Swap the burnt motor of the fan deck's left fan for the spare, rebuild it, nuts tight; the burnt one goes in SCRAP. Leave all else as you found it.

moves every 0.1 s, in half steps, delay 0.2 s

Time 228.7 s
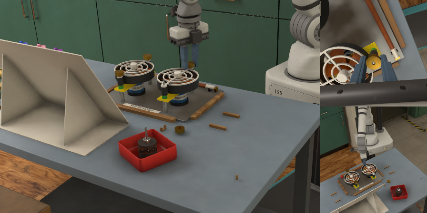C526 R513648622500600500586501552026e586537647

R502498500500542498500
R502500500500580498500
R502500500500598498500
R502500500498602500500
R502500500498604500500
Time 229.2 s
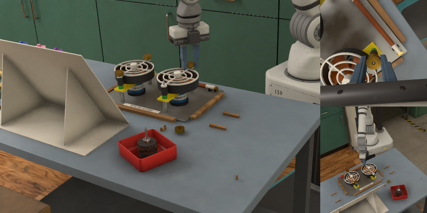C526 R513648622500600500597500524025e586537647

R502500500498604500500
R502500500498602500500
R502500500498602500500
R502500500498602500500
R502500500496602499500
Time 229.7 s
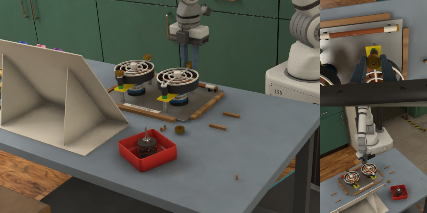C526 R513648622500600501569501427025e586537646

R498500498498606502500
R498500500498604500500
R498500500498604500500
R498500500500604500500
R498500502500602500500
